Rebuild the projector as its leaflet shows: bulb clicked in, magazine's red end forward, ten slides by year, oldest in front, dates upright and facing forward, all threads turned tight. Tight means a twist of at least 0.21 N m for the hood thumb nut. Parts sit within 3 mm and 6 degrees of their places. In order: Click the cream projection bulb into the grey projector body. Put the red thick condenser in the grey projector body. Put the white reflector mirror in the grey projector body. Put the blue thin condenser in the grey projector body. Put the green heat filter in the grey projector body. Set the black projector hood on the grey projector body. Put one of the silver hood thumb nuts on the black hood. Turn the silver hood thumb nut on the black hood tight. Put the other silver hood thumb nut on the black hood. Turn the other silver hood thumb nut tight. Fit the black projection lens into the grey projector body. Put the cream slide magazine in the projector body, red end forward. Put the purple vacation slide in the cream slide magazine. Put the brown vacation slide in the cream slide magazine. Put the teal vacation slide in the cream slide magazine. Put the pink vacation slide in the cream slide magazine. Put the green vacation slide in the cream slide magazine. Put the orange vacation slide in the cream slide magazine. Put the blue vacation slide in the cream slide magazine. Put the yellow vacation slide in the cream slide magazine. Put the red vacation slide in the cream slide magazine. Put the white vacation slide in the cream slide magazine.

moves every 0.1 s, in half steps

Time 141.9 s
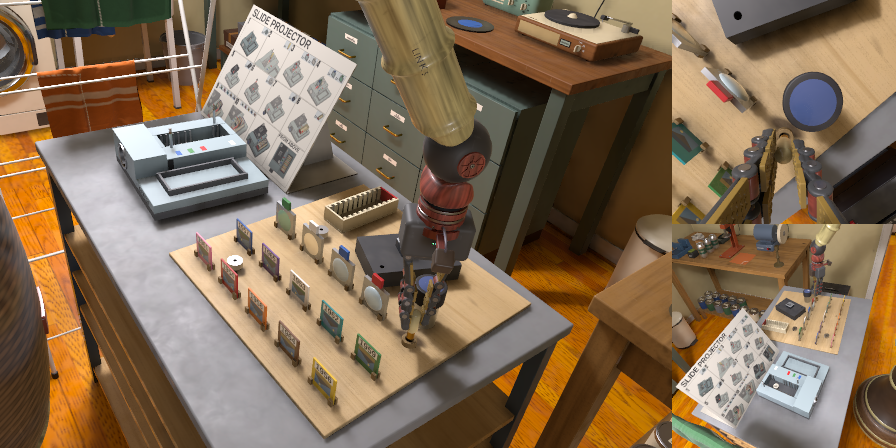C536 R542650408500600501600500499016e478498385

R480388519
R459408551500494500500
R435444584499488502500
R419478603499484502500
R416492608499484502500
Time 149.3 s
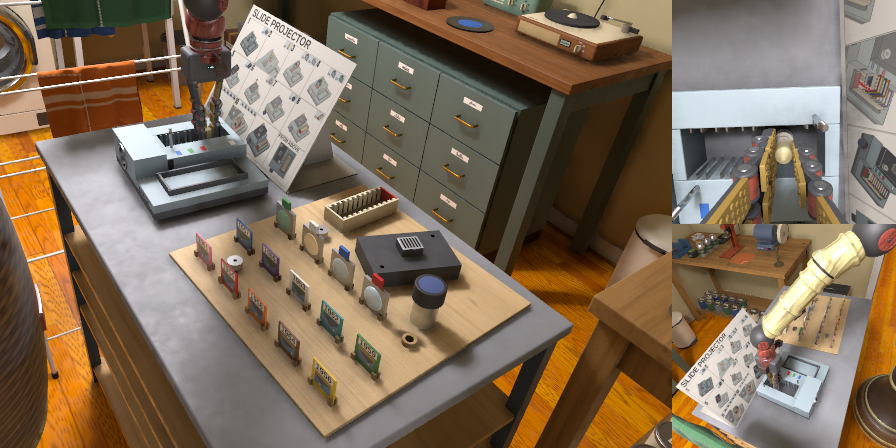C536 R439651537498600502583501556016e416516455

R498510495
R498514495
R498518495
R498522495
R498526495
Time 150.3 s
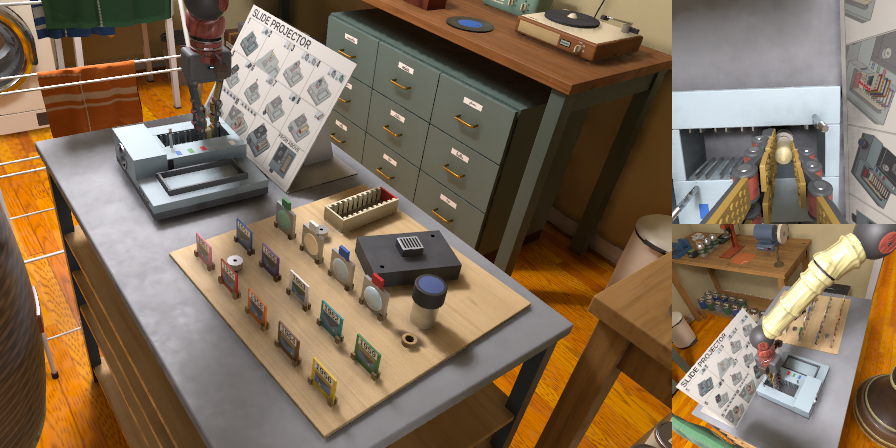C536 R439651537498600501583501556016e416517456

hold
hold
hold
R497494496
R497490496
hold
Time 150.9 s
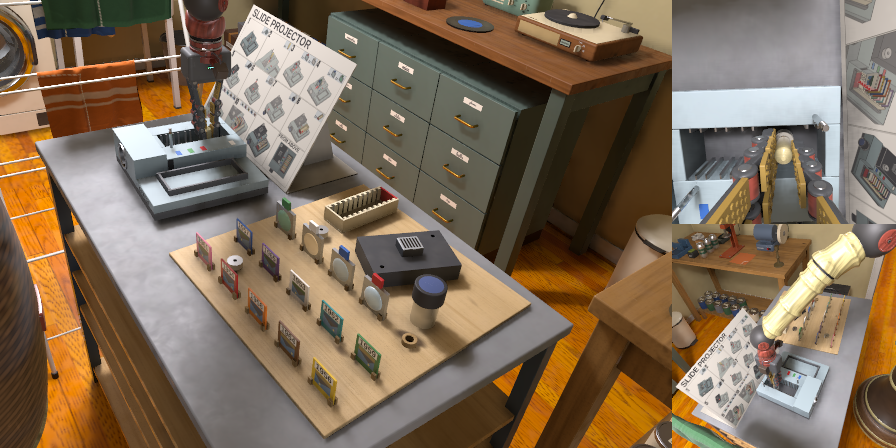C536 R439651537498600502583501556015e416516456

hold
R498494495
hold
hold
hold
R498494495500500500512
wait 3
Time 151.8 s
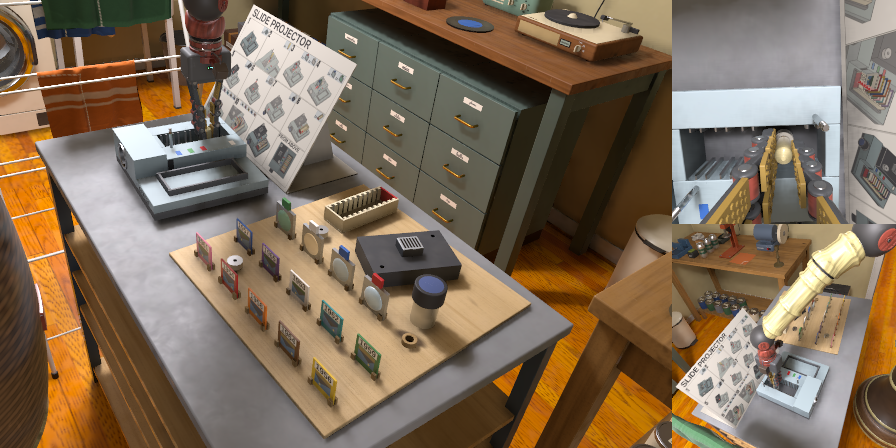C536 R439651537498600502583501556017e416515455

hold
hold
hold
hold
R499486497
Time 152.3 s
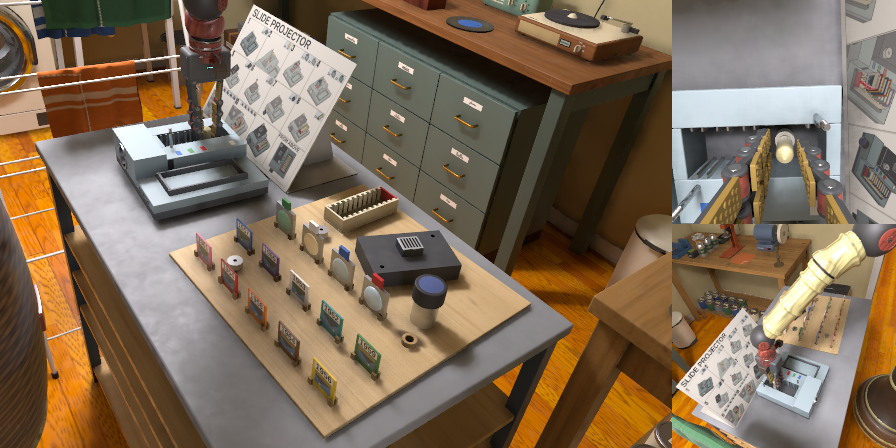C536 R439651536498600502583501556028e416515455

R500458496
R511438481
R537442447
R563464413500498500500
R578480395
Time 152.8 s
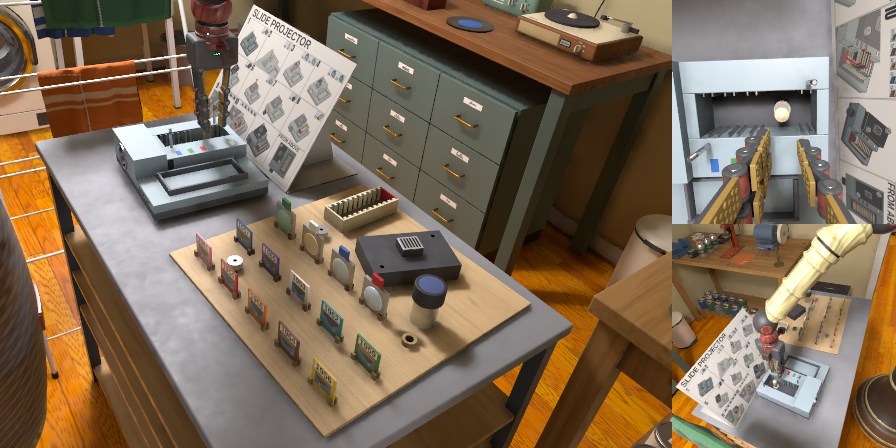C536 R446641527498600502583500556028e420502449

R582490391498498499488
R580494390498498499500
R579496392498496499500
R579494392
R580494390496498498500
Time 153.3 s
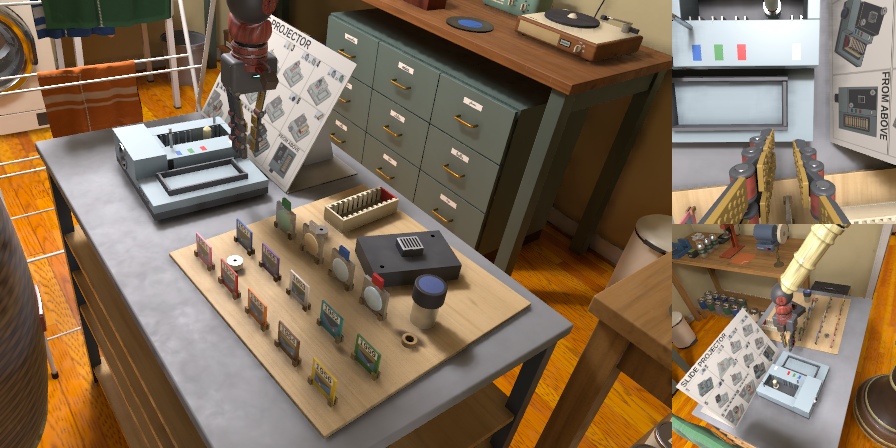C536 R468639500498600502581500558016e433492436

R580492390496498498500
R580492390499496497500
R580494390
R580494390498496499500
R581494393
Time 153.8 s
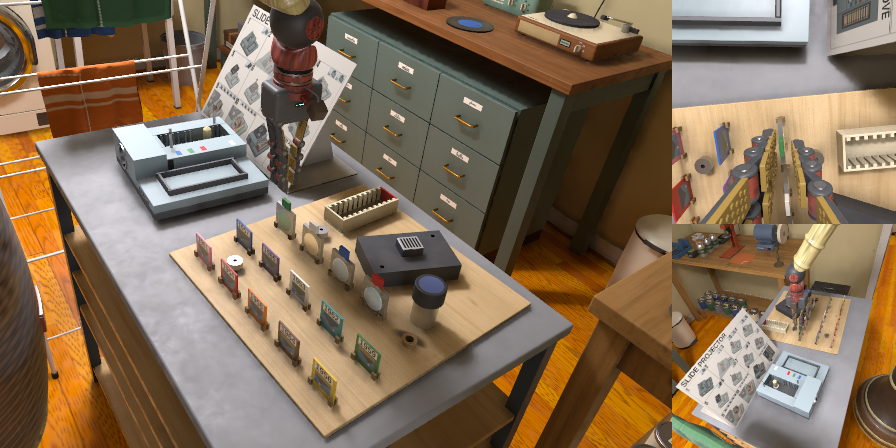C536 R489638473499600502580500560016e446487422

R579494392498498499500
R579494392499498497500
R580494390497496496500
R580494390
R579494394498498499500
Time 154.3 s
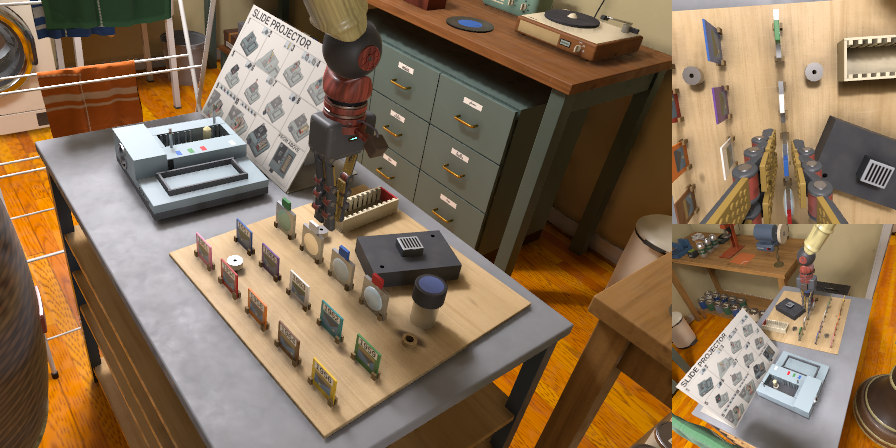C536 R510638445499600501578500562016e458485406

R575494401498498499500
R565496412
R553498428498498499500
R540506446
R521516470
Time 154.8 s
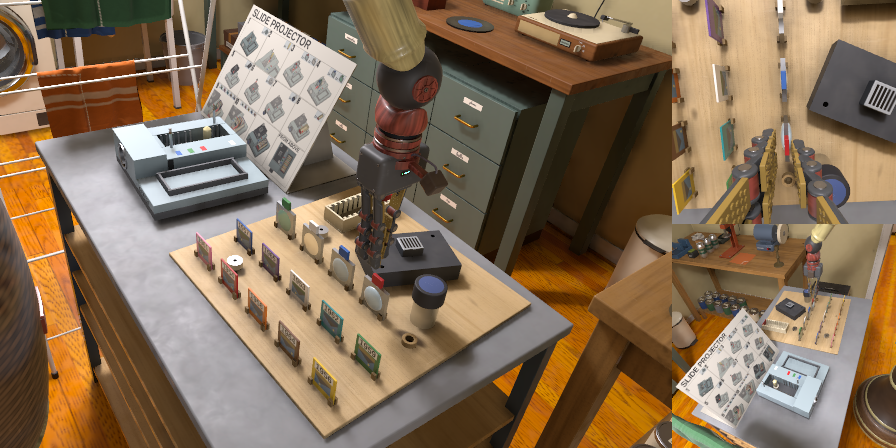C536 R527638425499600501577500564016e467487394

R508518488
hold
R498500499
hold
hold
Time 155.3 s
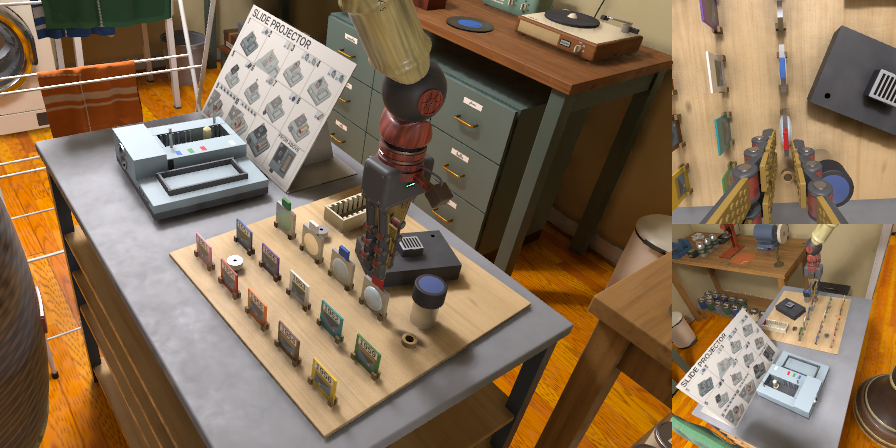C536 R528641423499600500577500563016e468490394

hold
hold
R498498499
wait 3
R498508499501498498500
R499520502
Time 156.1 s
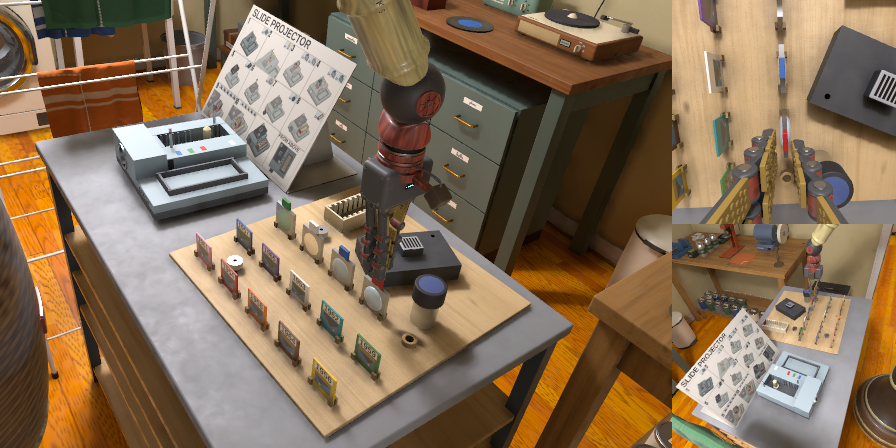C536 R528643423500600500577500564016e469490394

R499528502
R502524501500500500500
R500520500
R498514499
R498506499
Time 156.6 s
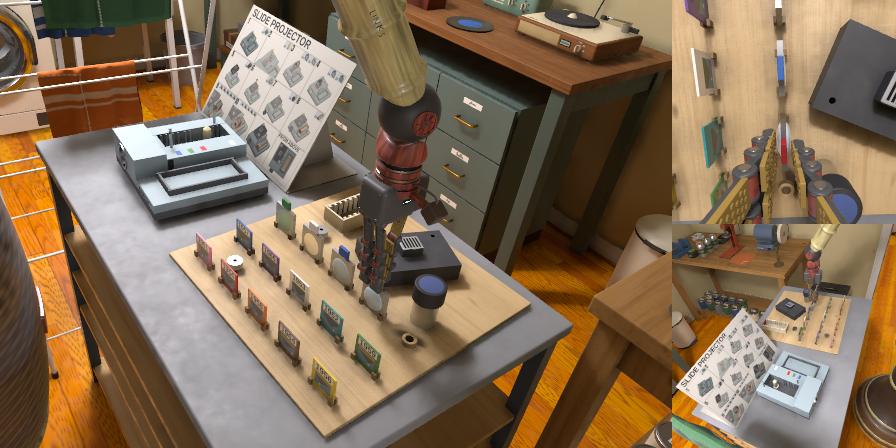C536 R528649424500600500577500564016e471495395

hold
hold
R499496497500500500484
hold
hold
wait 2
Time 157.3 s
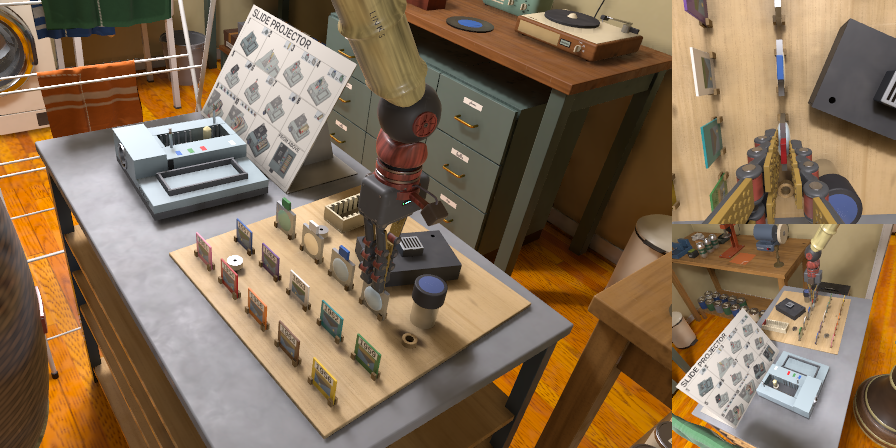C536 R528649424500600500577500564007e471496395

hold
hold
hold
hold
hold
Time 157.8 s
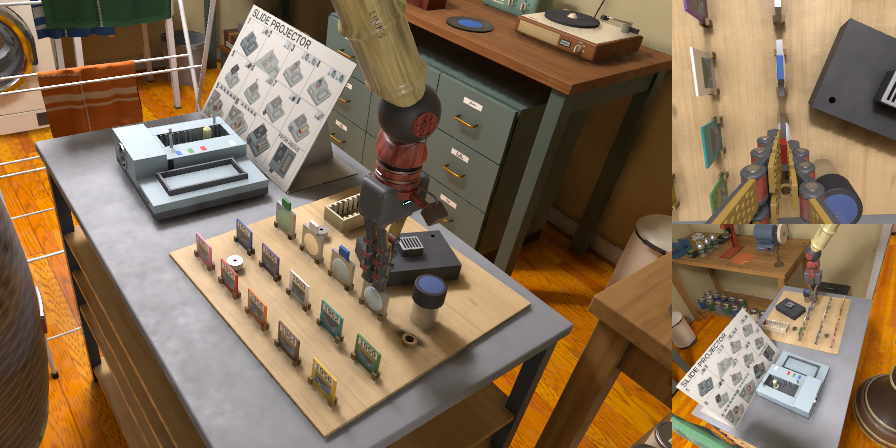C536 R528649424500600500577500564005e471496395

hold
hold
R498468499
R496436500
R488400510
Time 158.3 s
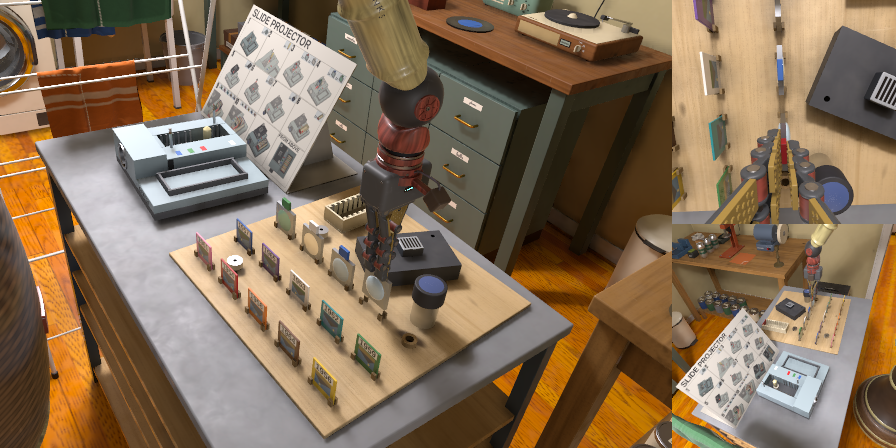C536 R528641424500600500577500564005e469491395

R473390524
R449414555
R424454583496502503500
R411486601
R411494606497502501500
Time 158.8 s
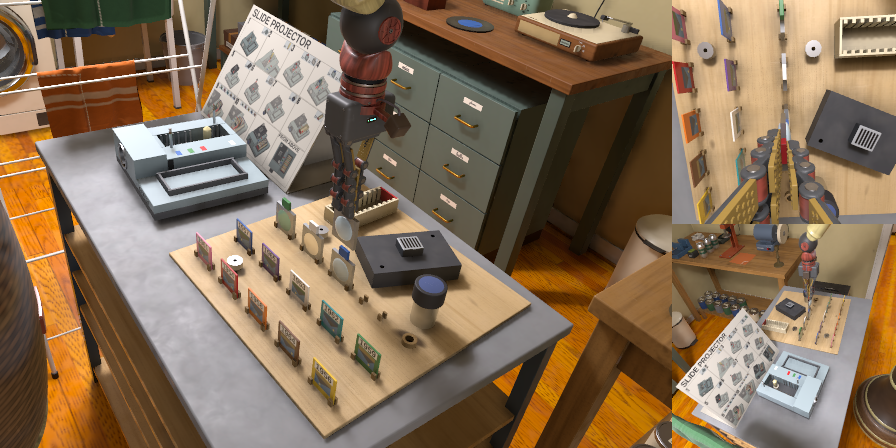C536 R514627440500600499577501563005e456478402

R408498602499504502500
R407496599499504502500
R407496599
R409496600500502500500
R409496600498504499500
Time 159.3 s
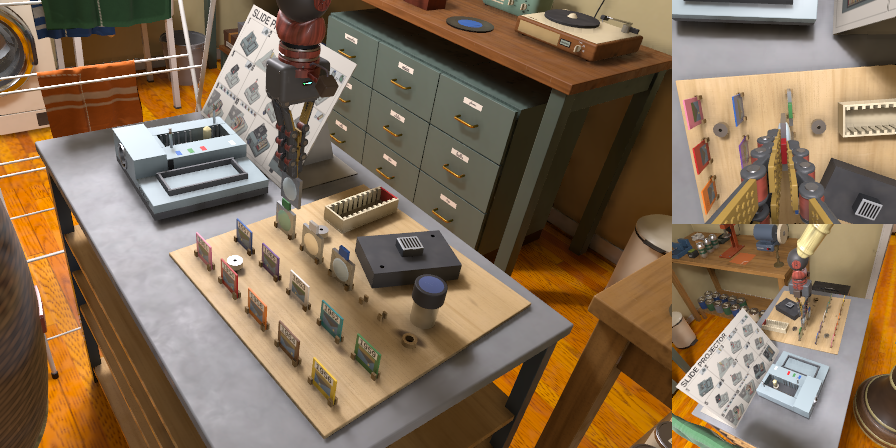C536 R488627469500600496579502561005e443478417

R409496600
R409496600500502500500
R409496600500502500500
R411496601498504499500
R409498600498504499500
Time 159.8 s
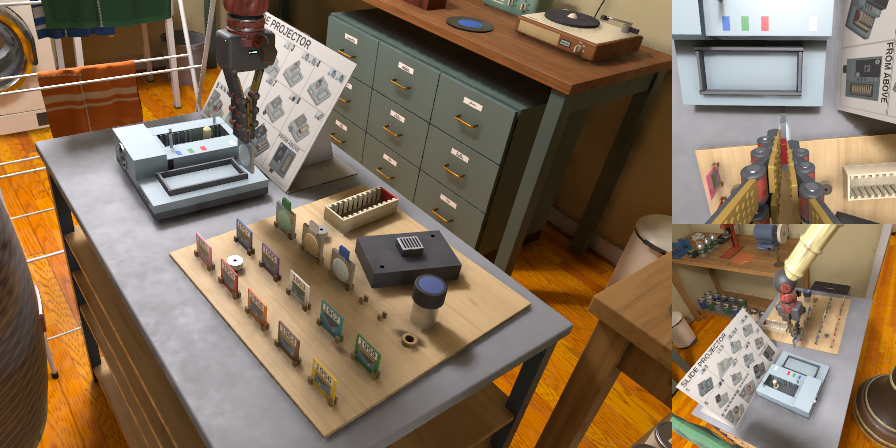C536 R464627496502600493581503559005e429483432

R409498600501504498500
R411496601501502498500
R410494598501502498500
R413496596499504497500
R419496588502504496500
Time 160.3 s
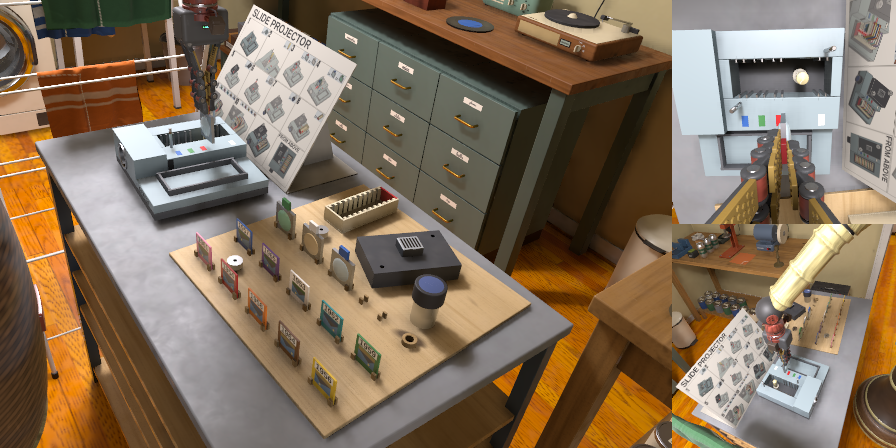C536 R440627522504600491583501556005e414492446

R430498575502502496500
R449504555
R465512536
R483520516502502501500
R496516505
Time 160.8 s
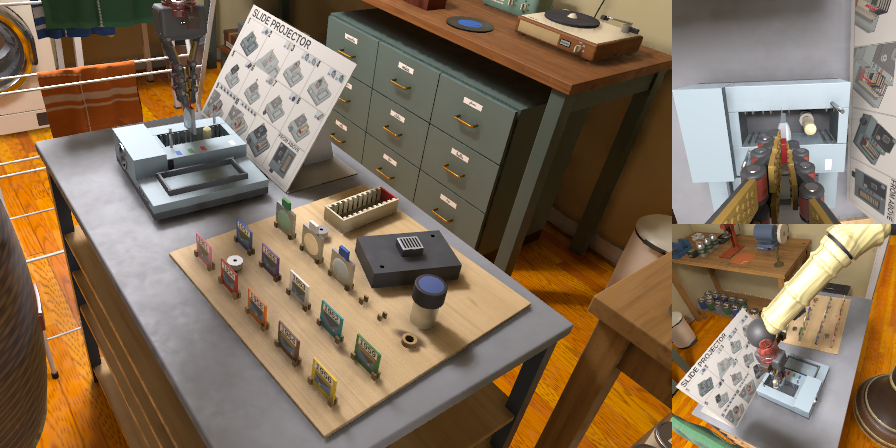C536 R430631533506600492583500555005e407501453

R501508498
hold
R498496495
hold
hold
hold
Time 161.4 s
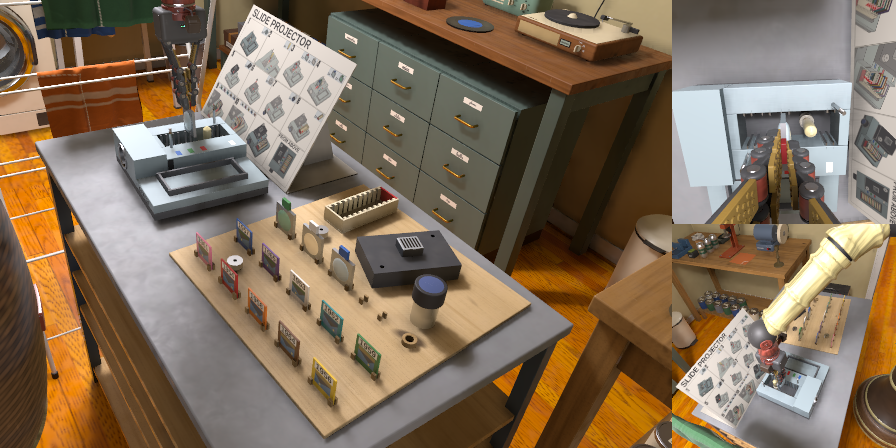C536 R430632533505600492583500555005e407502453

R500494496
hold
R500494496
hold
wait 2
R501498498
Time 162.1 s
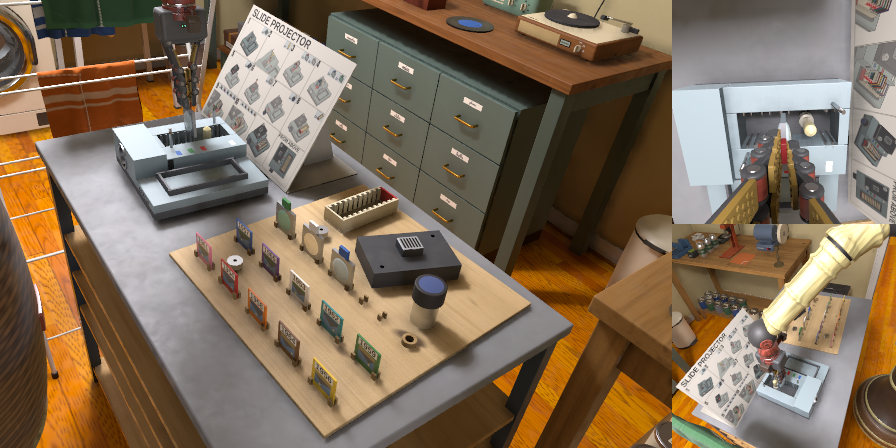C536 R430632533505600492583500555005e407502453

R503500499
R504502497
R501502498500500500500
R498502499
R498502499
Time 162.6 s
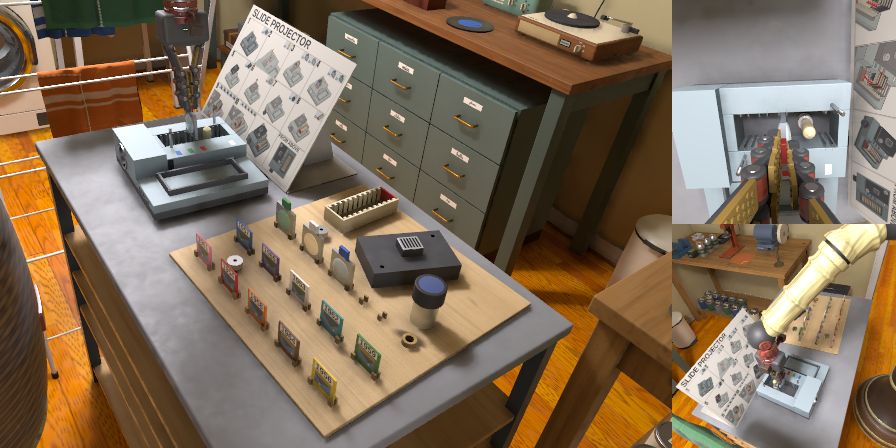C536 R431634533505600492583500555005e408504454

R499502497
R500502496504500502500
R501504494505500503500
R502504492507500504500
R502504492507500504500
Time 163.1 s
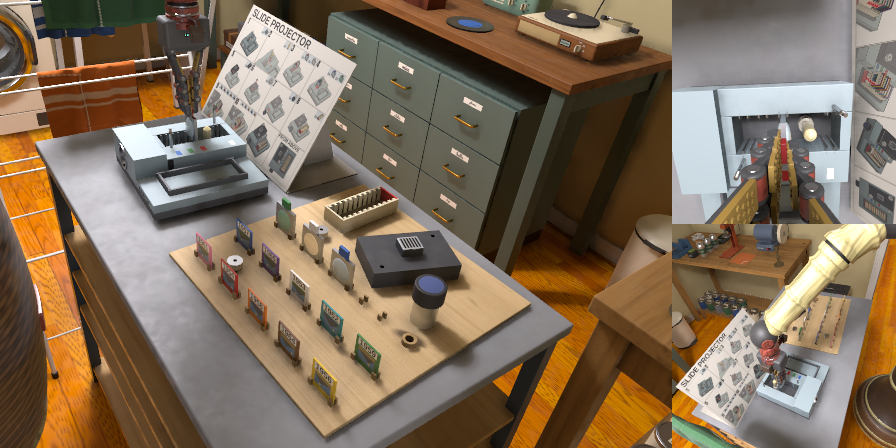C536 R431636533503600495583500555005e409503453

R502504492508500506500
R504506493506500505500
R504506493505500503500
R500506496
R499506497
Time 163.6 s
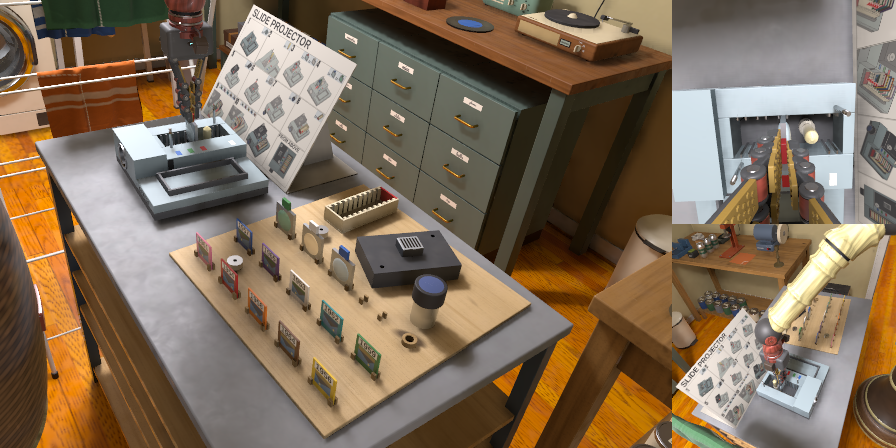C536 R432639532500600500583500555005e411502452

R499506497
R500508496
R500506496
R500506496
R499506497
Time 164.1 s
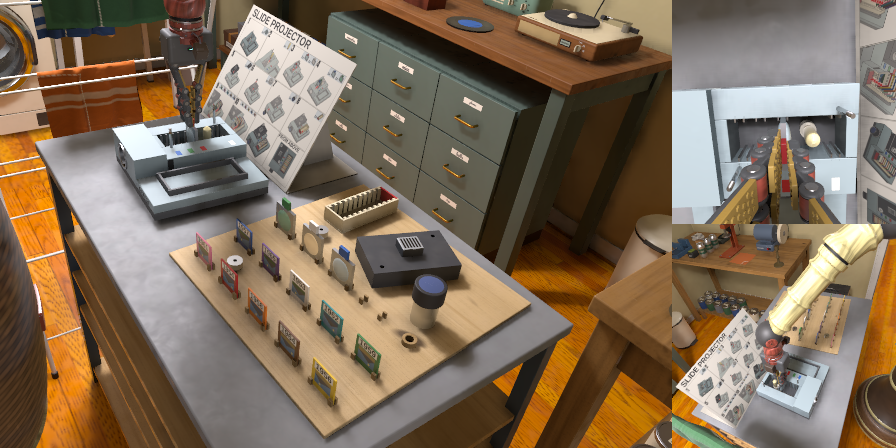C536 R432641532500600500583500555005e411504452

R499508497
R499508497
R499508497
R499506497
R499506497
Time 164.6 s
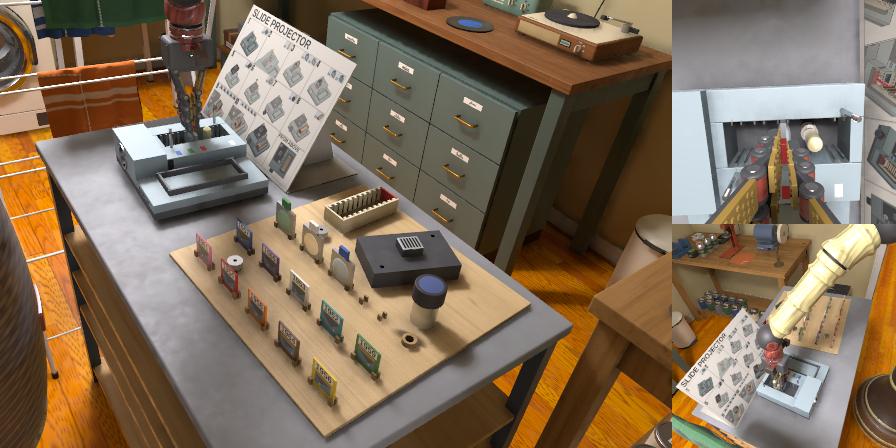C536 R432645532500600500583500555005e411507453

R499506497
R500506496
R499496497
hold
hold
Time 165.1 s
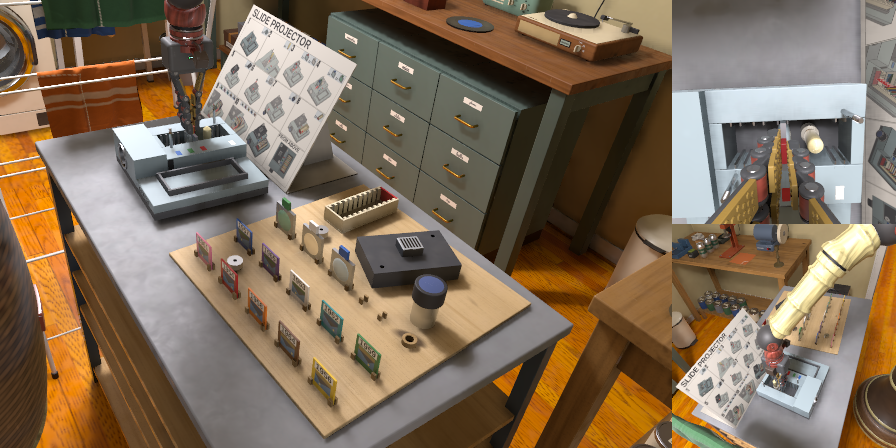C536 R432645532500600500583500555005e411508454

hold
hold
hold
R500496496500500500510
hold
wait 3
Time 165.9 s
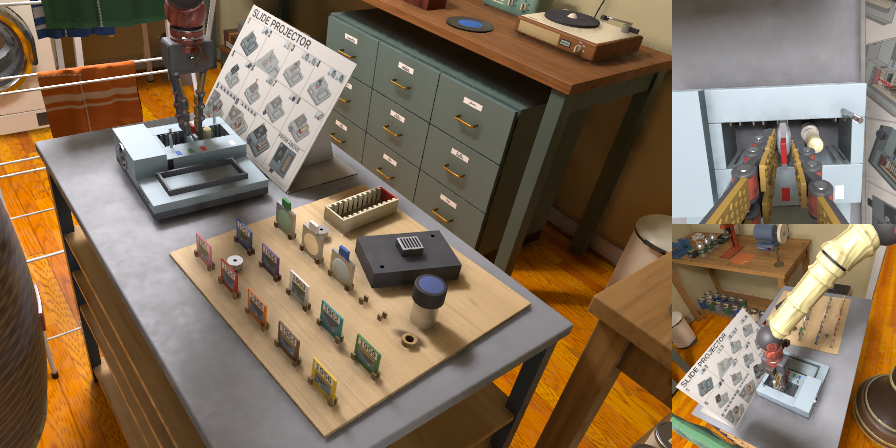C536 R432645532500600499583500555016e411508453

hold
hold
R504478493
R509456486
R533454460502498501500
R560472427500496500500
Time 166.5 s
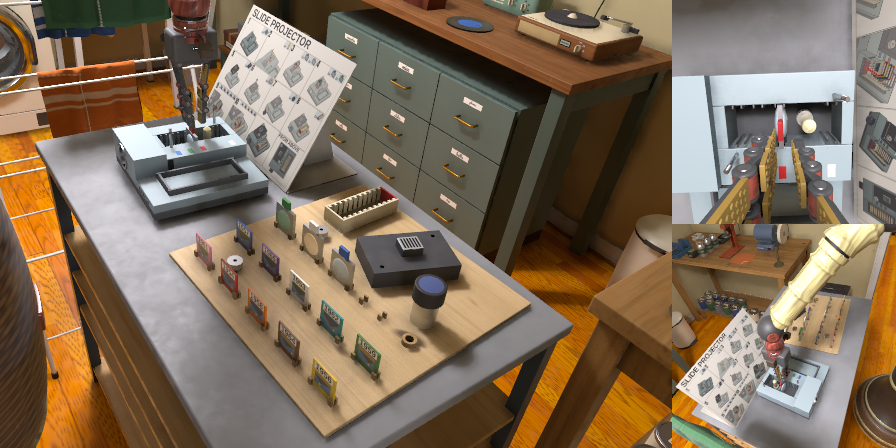C536 R436639527500600500583500556016e413501451

R583490403499496502500
R588494401500496500500
R589496399500496500500
R585494399498496499500
R585492399498496499500
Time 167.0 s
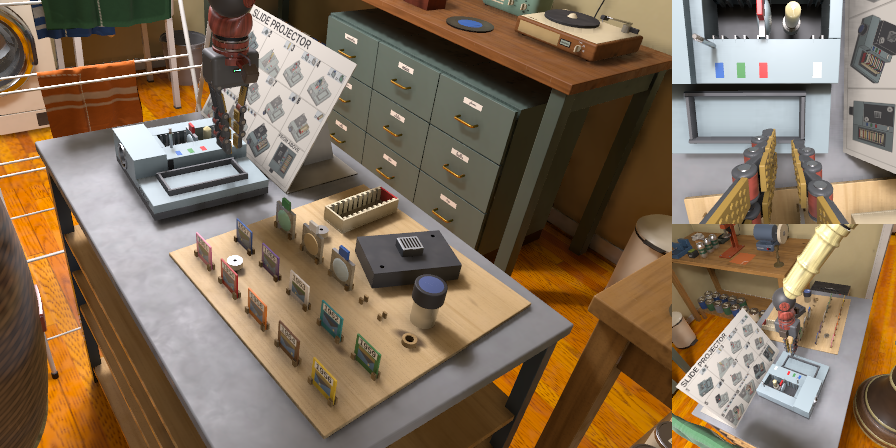C536 R460638502499600500581500559016e426492439

R587492400498496499500
R588494398500496500500
R588496398500496500500
R588494398498496499500
R587494400498496499500
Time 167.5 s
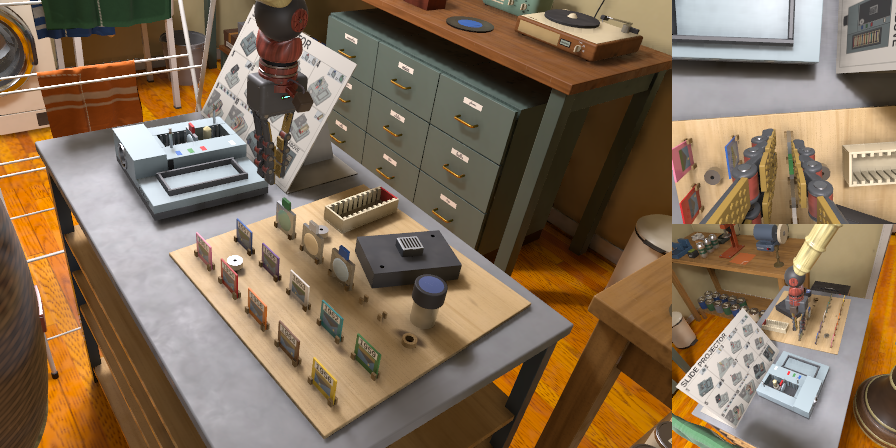C536 R483638476499600501579501562016e441487425

R581494406498496499500
R576494412499496497500
R565496427
R552500439498498499500
R533510460
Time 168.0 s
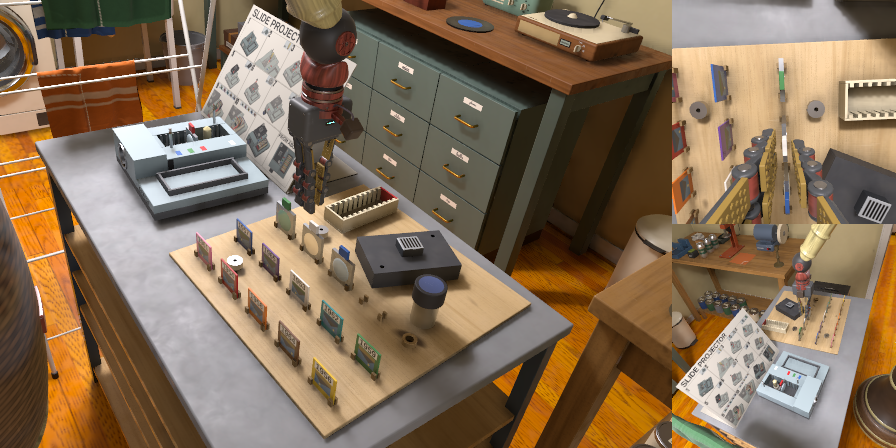C536 R499638459499600501577500564016e451486414

R514518480
R504516493
R499504497501500498500
R501496498
hold
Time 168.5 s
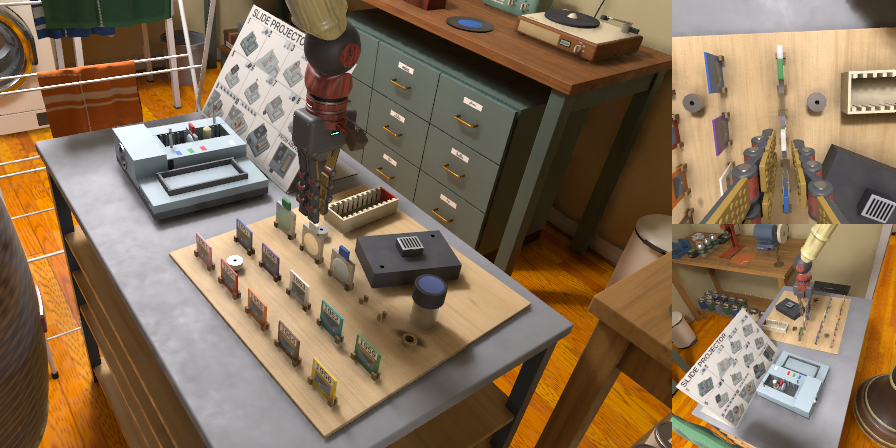C536 R502641456499600500577500564016e453488413

hold
R499504497
R498516499501500498500
R496524498
R497526496
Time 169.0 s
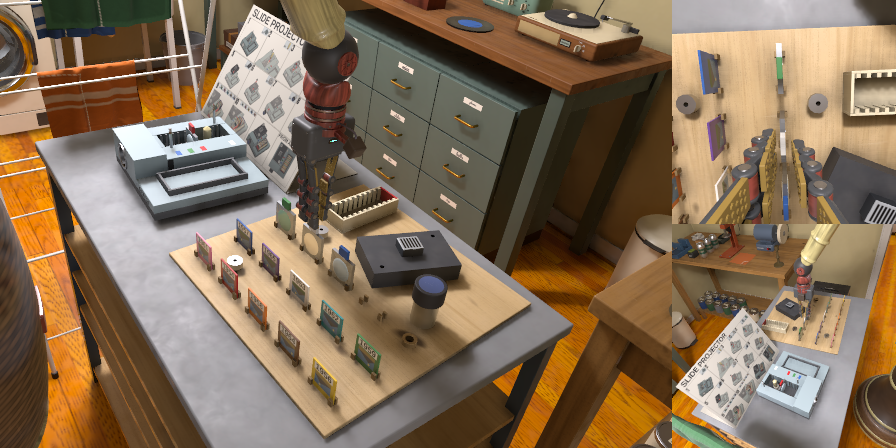C536 R502644456500600501577500564016e454490414

R497522496
R499518497
R499508497
hold
hold
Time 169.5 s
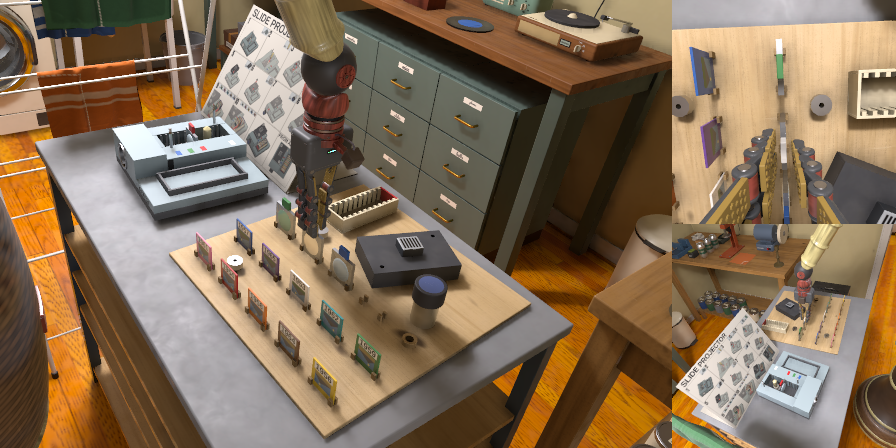C536 R501649456500600501577500564016e455494415

R499496497500500500484
hold
hold
hold
hold
hold
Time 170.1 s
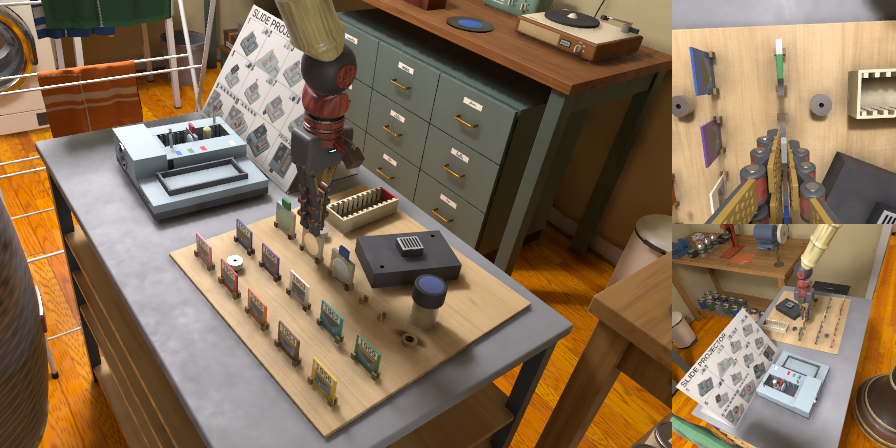C536 R502649456500600500577500564006e455494415

hold
hold
hold
hold
hold
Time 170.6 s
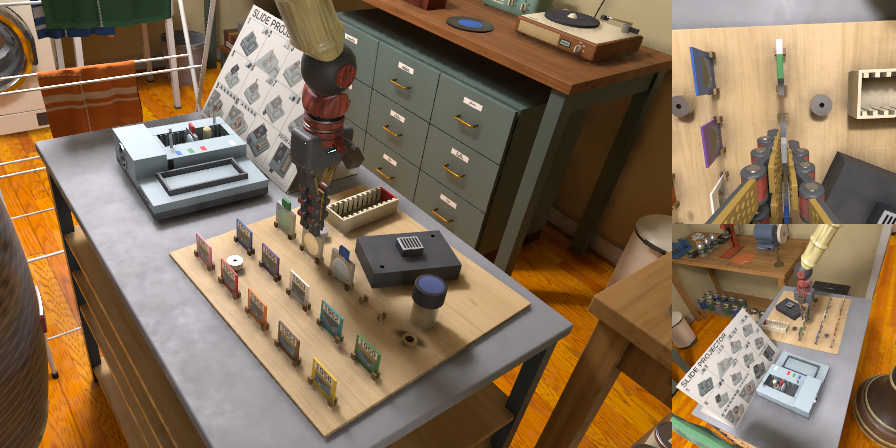C536 R501649456500600500577500564005e455494415

hold
R499470497
R498438499
R493402510
R481392524
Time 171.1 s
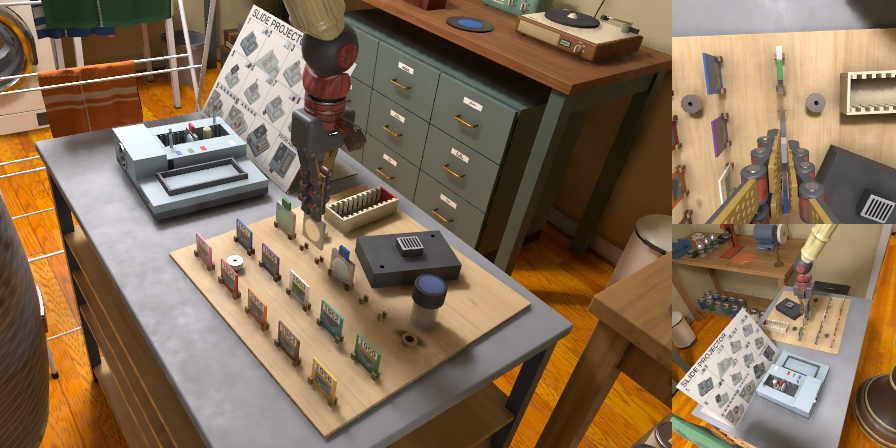C536 R501641457500600501577499564005e452486413

R461414557500502500500
R441450589502504501500
R428482607504506502500
R427492613
R426496611505504503500
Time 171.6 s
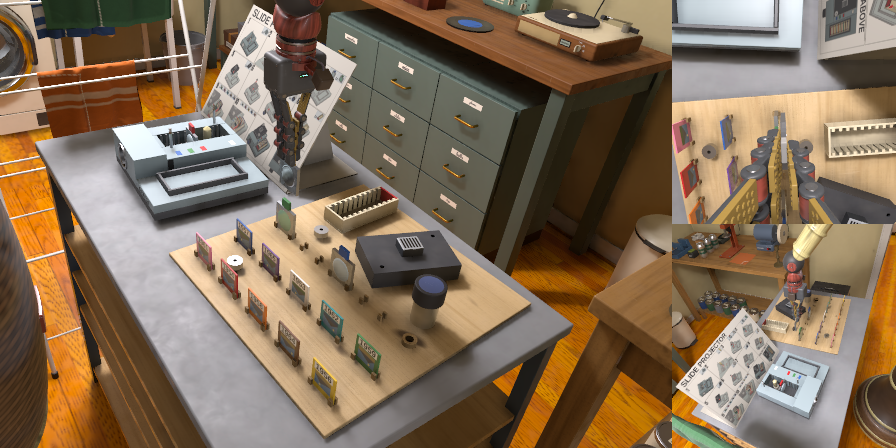C536 R486627479500600502579499561005e440481421

R427494609505504503500
R426496606505506503500
R425496608505504503500
R426496611505504504500
R428496612505504504500
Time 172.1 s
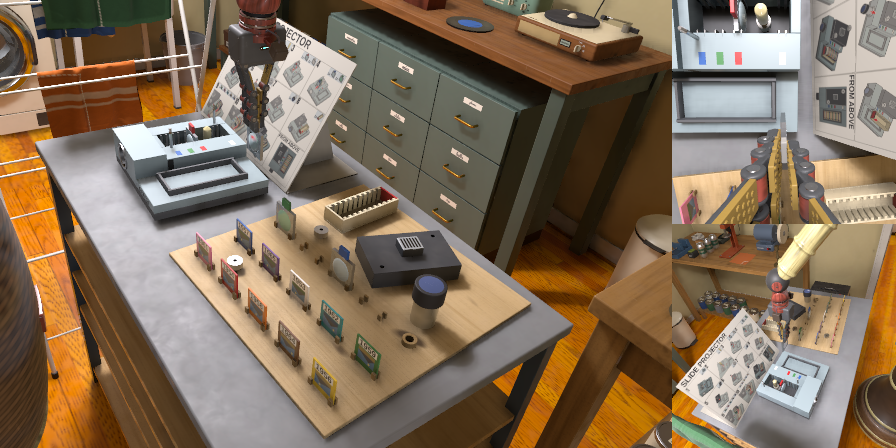C536 R469627505499600504581498559005e430487435

R427498609505504504500
R429496605505504503500
R436494595505502503500
R445496580505502504500
R459506558505502504500
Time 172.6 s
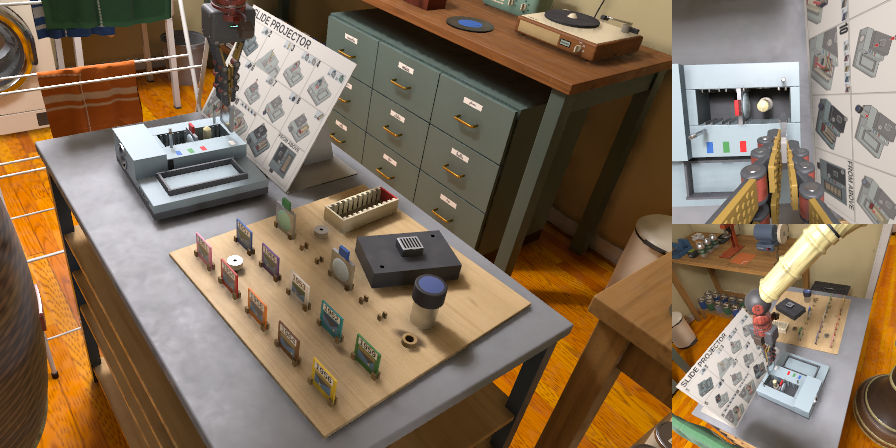C536 R451627532496600506583500556005e421498447

R474516536
R488520516
R496514503
R499506497
hold
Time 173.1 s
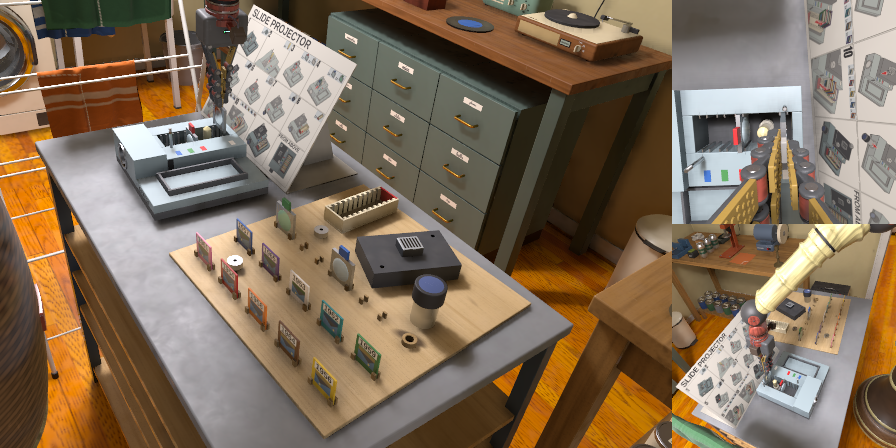C536 R446632539495600508583500555005e420504450

hold
hold
R499500497
R501502498
R500504496
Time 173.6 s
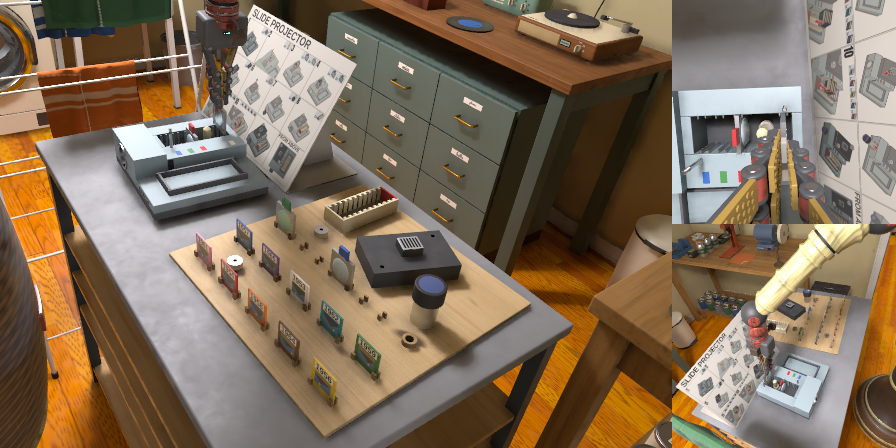C536 R446633540495600508583500555005e420505450

R500504496502500501500
R501504494
R501502494
R500502496498500499500
R498504499497500496500
